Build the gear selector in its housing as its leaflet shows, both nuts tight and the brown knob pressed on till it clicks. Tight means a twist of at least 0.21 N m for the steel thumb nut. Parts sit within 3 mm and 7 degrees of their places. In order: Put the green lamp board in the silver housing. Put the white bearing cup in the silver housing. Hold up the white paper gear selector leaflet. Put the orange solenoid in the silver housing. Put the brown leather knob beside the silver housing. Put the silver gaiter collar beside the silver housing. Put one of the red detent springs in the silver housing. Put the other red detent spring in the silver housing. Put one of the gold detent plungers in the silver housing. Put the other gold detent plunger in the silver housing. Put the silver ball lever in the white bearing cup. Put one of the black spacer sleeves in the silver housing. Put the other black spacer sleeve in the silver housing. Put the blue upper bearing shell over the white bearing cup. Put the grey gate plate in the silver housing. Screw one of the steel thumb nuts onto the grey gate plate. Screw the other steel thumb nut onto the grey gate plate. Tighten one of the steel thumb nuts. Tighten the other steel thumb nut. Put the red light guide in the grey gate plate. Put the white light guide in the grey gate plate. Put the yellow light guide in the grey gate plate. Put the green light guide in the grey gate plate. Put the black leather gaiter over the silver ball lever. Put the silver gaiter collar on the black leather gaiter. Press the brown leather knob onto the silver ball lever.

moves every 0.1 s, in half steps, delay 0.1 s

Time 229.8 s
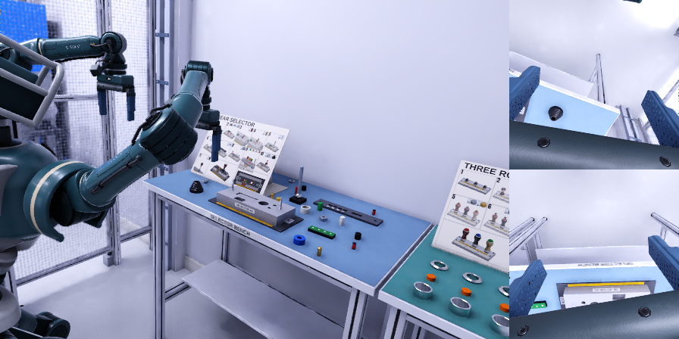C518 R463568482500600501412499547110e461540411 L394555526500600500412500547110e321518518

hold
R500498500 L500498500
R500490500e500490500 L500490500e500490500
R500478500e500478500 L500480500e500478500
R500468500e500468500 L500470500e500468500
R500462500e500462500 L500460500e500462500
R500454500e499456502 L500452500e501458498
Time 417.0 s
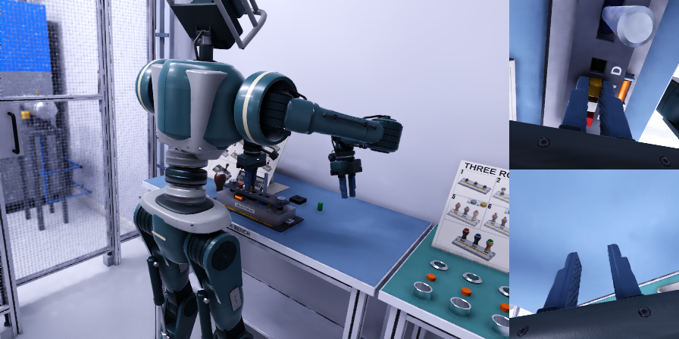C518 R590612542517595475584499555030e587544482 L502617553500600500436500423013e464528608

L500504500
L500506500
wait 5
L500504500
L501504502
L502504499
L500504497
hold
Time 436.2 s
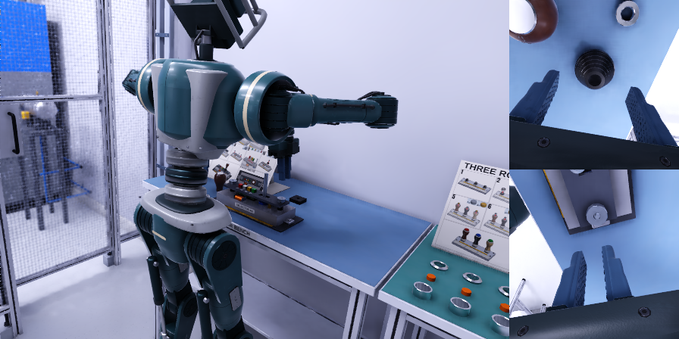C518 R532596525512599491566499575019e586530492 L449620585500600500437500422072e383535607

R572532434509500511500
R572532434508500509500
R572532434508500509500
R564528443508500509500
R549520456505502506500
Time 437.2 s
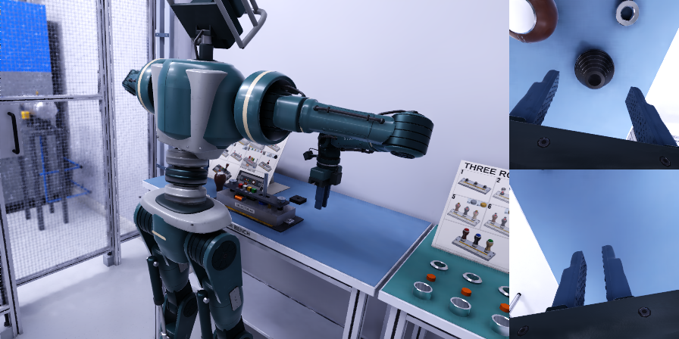C518 R558607502500600501567500575019e581534432 L449620585500600500437500422072e383535607

L494540502
L496548501
L498550501
L500546500
L500540500
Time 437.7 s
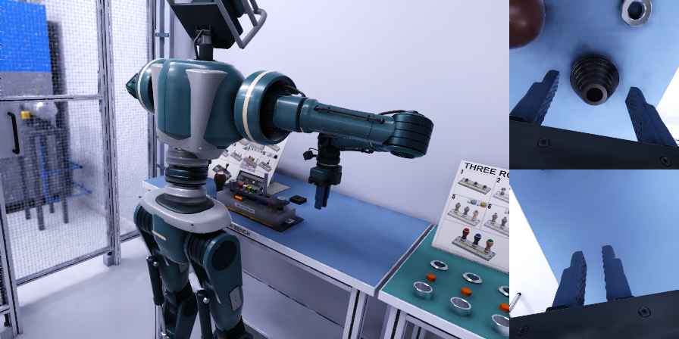C518 R558607502500600500567500575019e581534433 L448631585500600500437500422072e386539608

L500522500
Le496506498
L500500500
L500500500500500500460
L500500500500500500460
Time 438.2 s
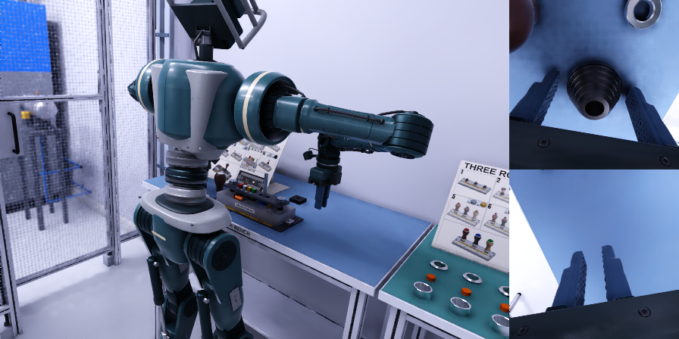C518 R558607502500600500567500575019e581534433 L448635585500600500437500422072e388542609

L500500500500500500460
L500500500500500500460
L500500500500500500460
L500500500500500500490
L502496499500500500490
L503476497500500500490
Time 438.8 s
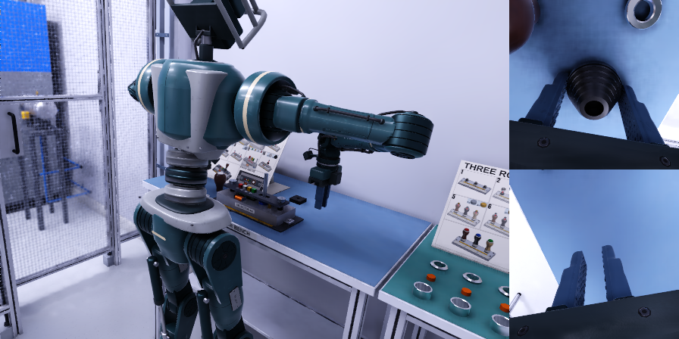C518 R558607502500600500567500575019e581534433 L448635585500600500437500422055e388542609

L509452495
L521430488
L533420477
L554426470
L567438464498500501500
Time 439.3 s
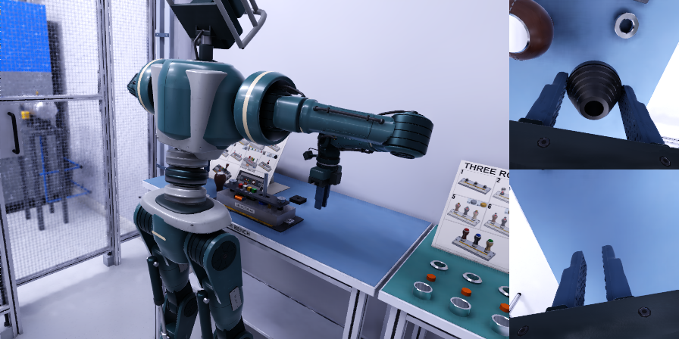C518 R558607502500600500567500575019e581534433 L453621583500600500437501422055e388538609

L573452454e610490541
L573462444
L576464444
L578464447500500500500
L578466450
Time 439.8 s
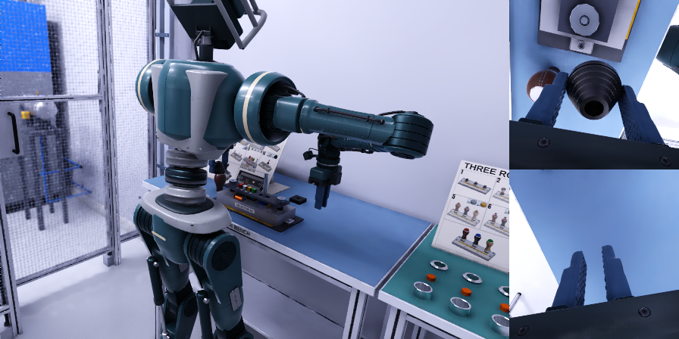C518 R558607502500600500567500575019e581534433 L473607569500600500438500422055e418537618

L580464449
L582464449500500500500e614484480
L581466450e606478473
L580466449
L575466450
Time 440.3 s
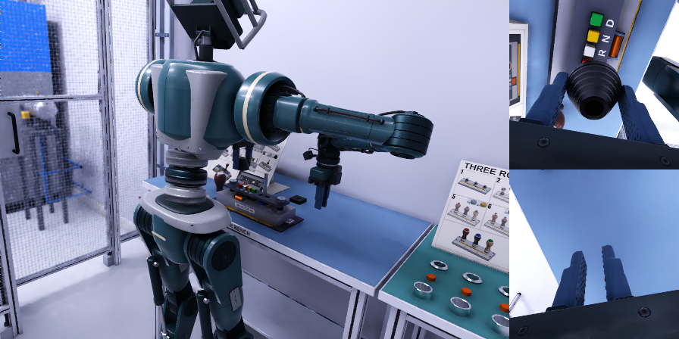C518 R558607502500600500567500575019e581534433 L496597555500600500438500422055e451533614

L561472461
L543482474
R500500500 L521492488
hold
L500500500
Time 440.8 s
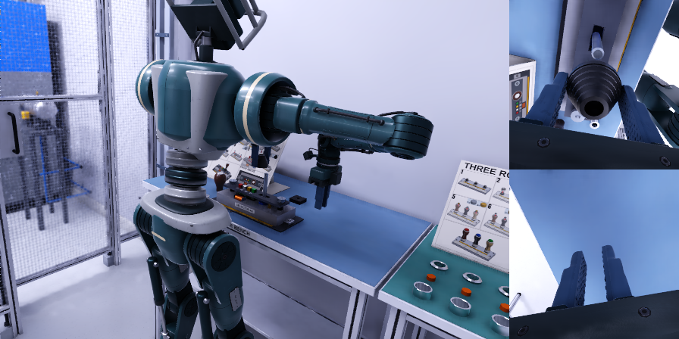C518 R558607502500600500567500575019e581534432 L510591546500600500438500422055e466530607

hold
L503500497
L515508490
L527514480
L527514480
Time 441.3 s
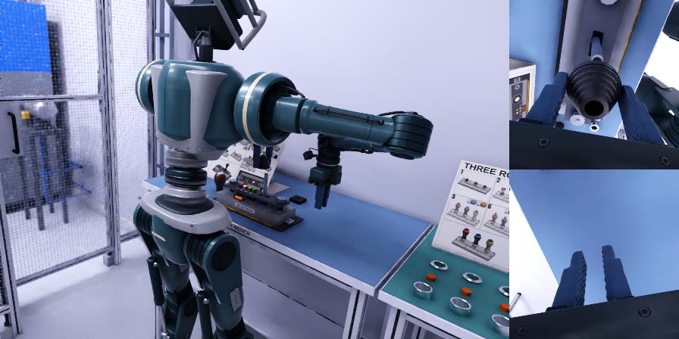C518 R558607502500600500567500575019e581534432 L512592544500600500438500422055e468531606

L520512486
L509512492
L502512499
L500514500
L500520500
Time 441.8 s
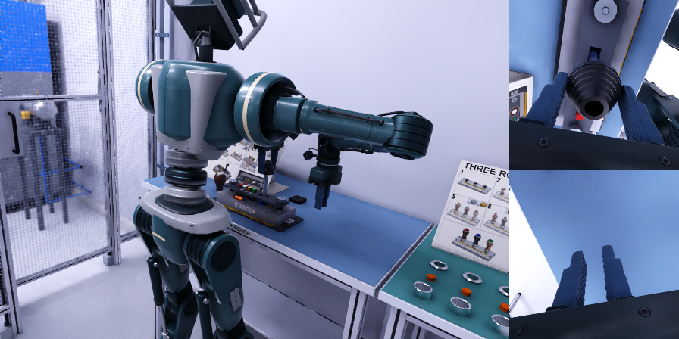C518 R558607502500600500567500575019e581534432 L516596542500600500438500422055e472533603

L500532500
L500544500
L500552500
L499554498
L499552498
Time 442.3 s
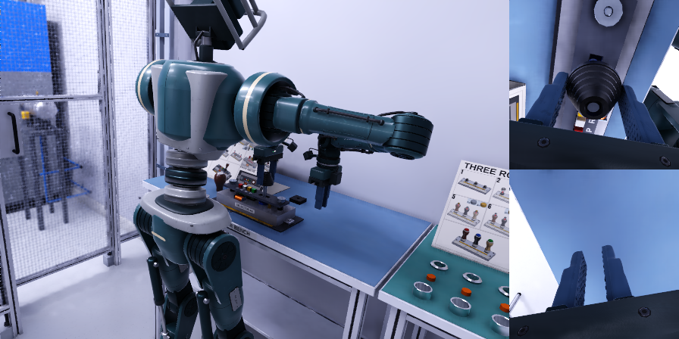C518 R558607502500600500567500575019e581534432 L516607542500600500438500422055e472539602

L500548500
L500536500
L500520500
L500508500
L499502498
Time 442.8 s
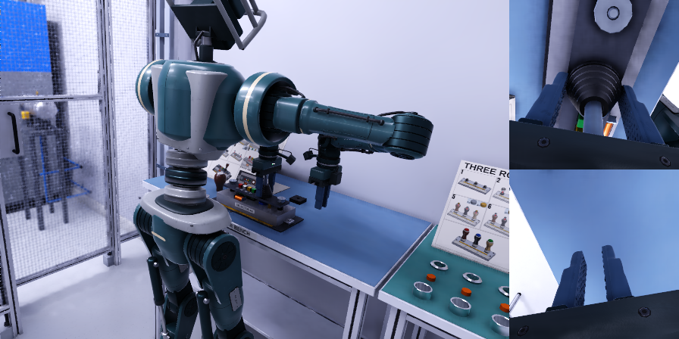C518 R558607502500600500567500575019e581534432 L516617542500600500438500422055e472545601

hold
hold
L500500500500500500510
L500500500500500500506
L500496500
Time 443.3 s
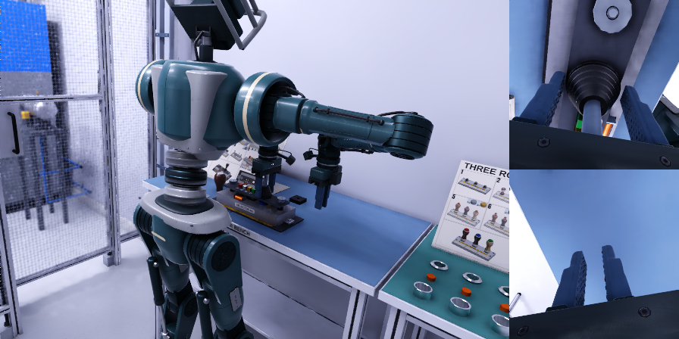C518 R558607502500600500567500575019e581534432 L516617542500600500438500422064e472545601

L500476500
L500450500
L498424501
L498406501
L491402505
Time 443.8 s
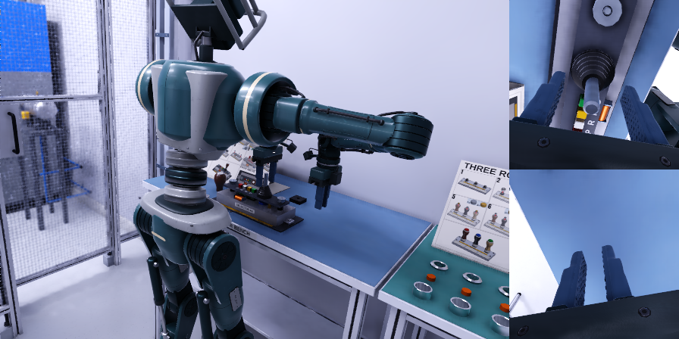C518 R558607502500600500567500575019e581534432 L515604542500600500438500422061e472539602

L479412510500498500500
L451454526500494500500
L423500539500492503482
L413528542500492503500
L413538542500492500500
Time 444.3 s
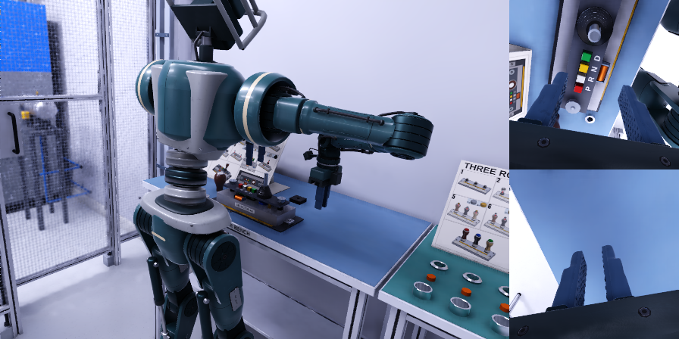C518 R558607502500600500567500575019e581534432 L503591548500600500441500419051e463531609

L413542542500492500500e406516535
L415542543500492500500e400516530
L422542545500492500500e399516520
L431544545500492503500
L441554545500494503500
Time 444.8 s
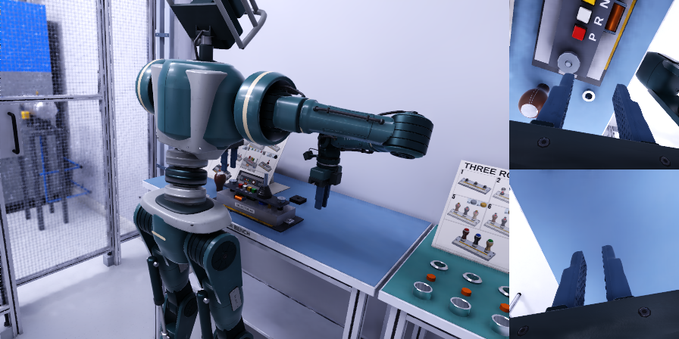C518 R558607502500600500567500575019e581534432 L480603560501600500448500415043e436536618

L447568540500494500500
L442578528500494500500
L438582516500496500500
L450568509
L465546506502498499500
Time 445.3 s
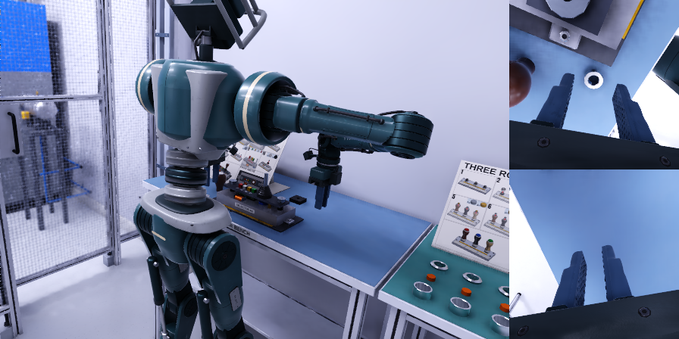C518 R558607502500600500567500575019e581534432 L463623568500600499452499413043e412544617

L484524503
hold
hold
hold
hold
L503516503
